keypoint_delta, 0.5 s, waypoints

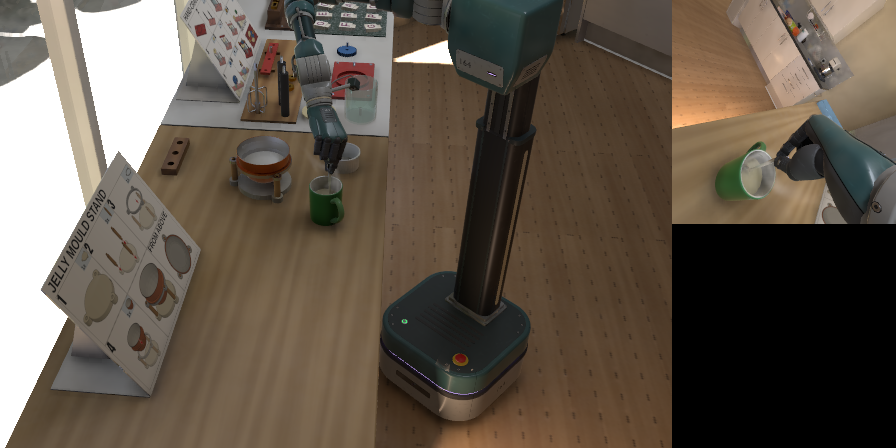R 1 1016 1466, -11 97 -23, 46 -16 -87, 0, tips 16 41 124, 16 53 126, 6 45 62, -10 43 56, -22 42 51. Base. Camera 1168, 1 63 78, 100 -2 0

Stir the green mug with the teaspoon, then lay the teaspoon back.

R487501494498500504502498496t504521491i505477489m500500500r500500500l500500500 B500500500
